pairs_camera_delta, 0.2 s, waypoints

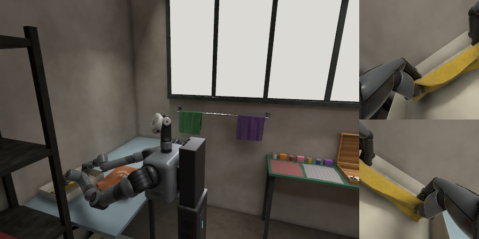R -754 435 1581, -36 90 25, -86 -42 27, 2, tips 15 35 124, 24 53 125, 6 55 126, -13 47 119. L -833 476 1412, -29 85 43, 86 43 -27, 3, tips 18 -37 123, 24 -57 125, 6 -57 124, -13 -51 121. Base. Camera 1680, -1 -97 -26

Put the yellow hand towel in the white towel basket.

R: position x=+12 y=+9 z=-1 rotation rx=-1.1 ry=+0.7 rz=-2.7 grip=-2 thumb thumb_x=+4 thumb_y=+22 thumb_z=-9 index index_x=-1 index_y=-13 index_z=-5 middle middle_x=+0 middle_y=-8 middle_z=-4 ring ring_x=+0 ring_y=+0 ring_z=+1 | L: position x=+13 y=+9 z=-3 rotation rx=-1.1 ry=+0.7 rz=-2.7 grip=-3 thumb thumb_x=+1 thumb_y=-19 thumb_z=-8 index index_x=-1 index_y=+12 index_z=-5 middle middle_x=+0 middle_y=+6 middle_z=-2 ring ring_x=+0 ring_y=+0 ring_z=+0 | base forward=+0 left=+0 turn_left=+0.0
